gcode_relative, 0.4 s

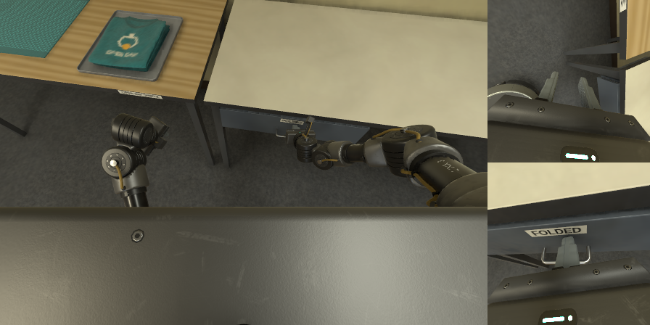R 625 -227 87, 82 -1 -57, 0 -100 1, 0. L 477 287 239, 42 7 -91, 75 -58 30, 40. Base. Head 0 66. Camera 109 0 867, 41 0 -91, 0 -100 0

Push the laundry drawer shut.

T1 G91 G1 X9.1 Y-2.4 Z0.0
